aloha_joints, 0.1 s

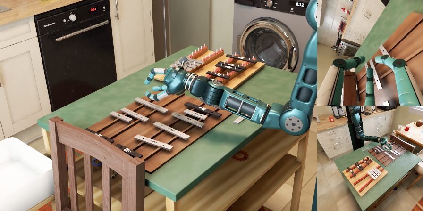R joints -40 3 104 102 7 76, 519 330 105, 76 49 -43, -36 -23 -90, 30, tips 0 -23 152, 20 12 152, -20 12 153. Torso joints 646. Base. Camera -758 879 802, 80 -36 -48, -43 -90 -5
[-0.699, 0.045, 1.807, 1.778, 0.123, 1.331, 0.20, 0.000, -0.023, 0.152, 0.020, 0.012, 0.152, -0.020, 0.012, 0.153, 0.646, 0.000, 0.000, 0.000]

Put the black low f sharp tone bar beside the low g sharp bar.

[-0.869, 0.152, 1.727, 1.922, 0.328, 1.147, 0.21, 0.000, -0.024, 0.153, 0.020, 0.011, 0.152, -0.020, 0.012, 0.153, 0.646, 0.000, 0.000, 0.000]
